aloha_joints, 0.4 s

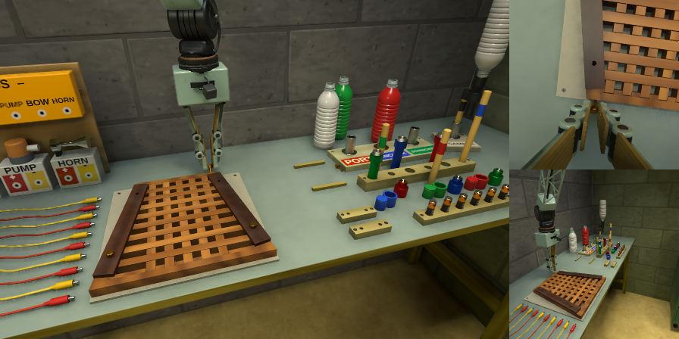R joints 27 63 77 0 40 -26, 869 -427 53, 1 0 -100, 1 100 0, 13. Torso joints 221. Base. Camera 152 -356 429, 84 -23 -50, -27 -96 -2
[0.471, 1.105, 1.336, -0.001, 0.692, -0.461, 0.07, 0.221, 0.000, 0.000, 0.000]

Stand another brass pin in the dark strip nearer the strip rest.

[0.476, 1.090, 1.364, -0.006, 0.690, -0.460, 0.00, 0.221, 0.000, 0.000, 0.000]
